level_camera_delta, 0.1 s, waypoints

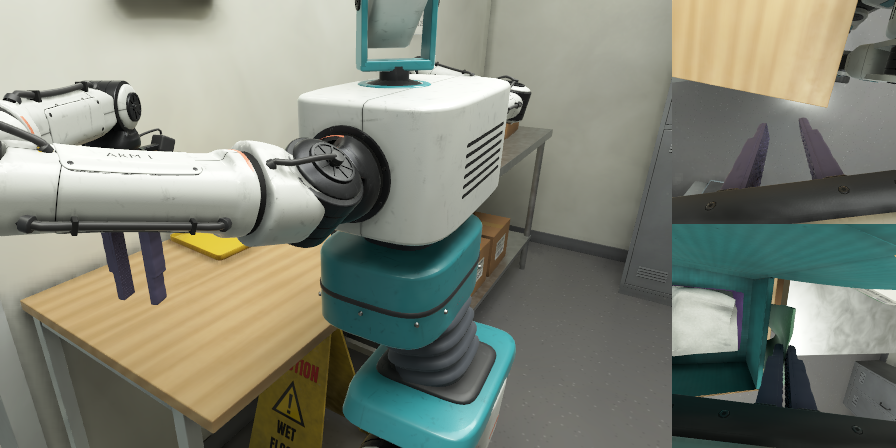R 273 356 1456, 22 93 31, 53 -38 76, 4. L -280 348 593, 0 100 0, 97 0 -26, 42. Base. Camera 536, 0 38 92, 100 1 0

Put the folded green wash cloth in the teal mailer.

R488511482498500501499 L500500500499501500500 B500500500
